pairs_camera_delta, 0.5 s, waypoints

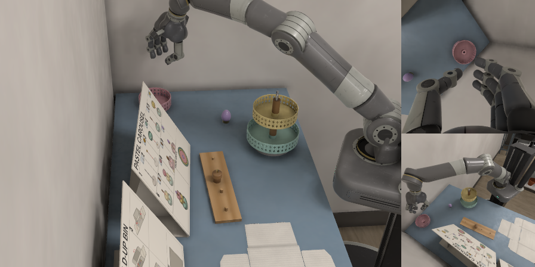R -127 -277 2001, -26 60 75, -68 -67 29, 24, tips 0 -25 176, 30 22 178, 0 22 178, -30 23 178. Base. Camera 1245, 1 -79 -61

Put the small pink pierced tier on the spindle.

position x=-1 y=+161 z=+122 rotation rx=+0.0 ry=-0.3 rz=-0.3 grip=+1 thumb thumb_x=+0 thumb_y=+0 thumb_z=+0 index index_x=+0 index_y=+0 index_z=+0 middle middle_x=+0 middle_y=+0 middle_z=+0 ring ring_x=+0 ring_y=+0 ring_z=+0 | base forward=+0 left=+0 turn_left=+0.0
